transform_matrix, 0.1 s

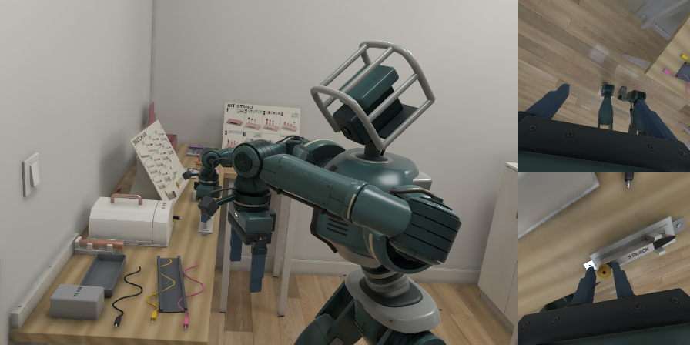R 280 -574 55, 1 0 -100, -50 -86 0, 28. L 410 239 278, 0 0 -100, 0 -100 0, 110. Base. Camera 700 1053 712, -33 -90 -28, -94 32 9
right matrix: 0.863 -0.505 0.007 0.280 -0.505 -0.863 -0.002 -0.574 0.007 -0.002 -1.000 0.055; gripper: 0.028
left matrix: 1.000 0.001 0.000 0.410 0.001 -1.000 0.000 0.239 0.000 0.000 -1.000 0.278; gripper: 0.110
base: 0.000 0.000 0.000

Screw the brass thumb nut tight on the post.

right matrix: 0.864 -0.504 0.001 0.280 -0.504 -0.864 0.001 -0.574 0.001 -0.001 -1.000 0.055; gripper: 0.014
